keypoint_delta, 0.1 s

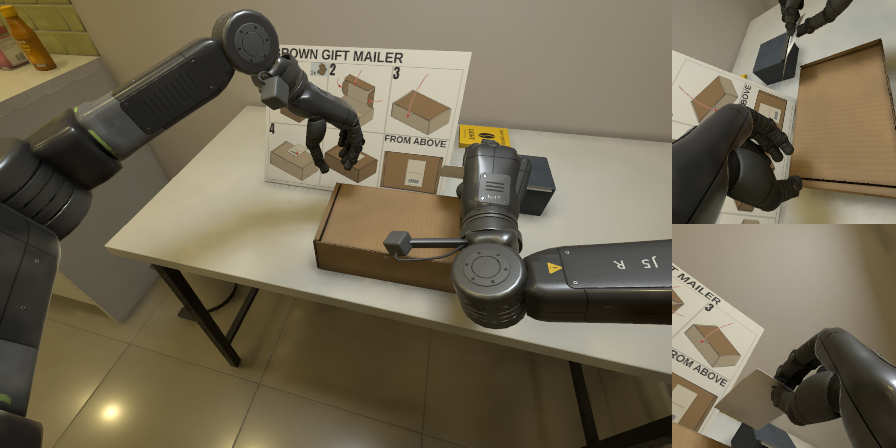R 193 297 397, 24 51 83, 15 -86 49, 0, tips 15 41 123, 21 53 125, 5 53 125, -12 49 121, -28 51 109. L -15 313 448, 0 100 0, -96 0 -27, 24, tips 15 -27 125, 21 -66 125, 4 -66 126, -13 -67 122, -27 -69 109. Base. Head 16 36. Camera 475, -3 72 70, 100 5 0

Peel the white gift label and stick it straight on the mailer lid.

R442502484501494503501493502t501506498i500495498m500498499r500500500l500501500 L500500500t500500500i500500501m500501500r500500500l500500500 B500500500 E500501
